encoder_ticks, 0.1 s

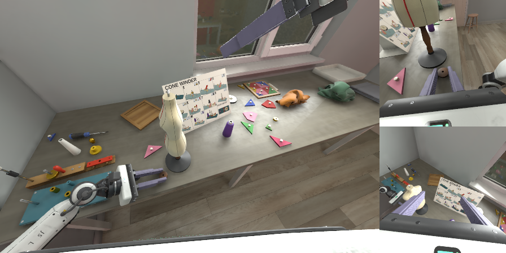R joints 100 58 -59 111 -80 77 14, 491 -149 1255, 52 53 -66, 71 -70 0, 116. L joints -15 43 -19 116 -100 42 -59, 358 105 798, 35 -77 -53, -91 -41 0, 33. Torso joints 385. Base. Camera 148 -5 1351, 66 -4 -75, -6 -100 0
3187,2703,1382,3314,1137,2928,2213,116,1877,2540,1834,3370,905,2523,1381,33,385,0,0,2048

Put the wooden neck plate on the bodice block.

3187,2703,1382,3314,1137,2928,2213,116,1877,2550,1841,3392,897,2528,1407,23,385,0,0,2048
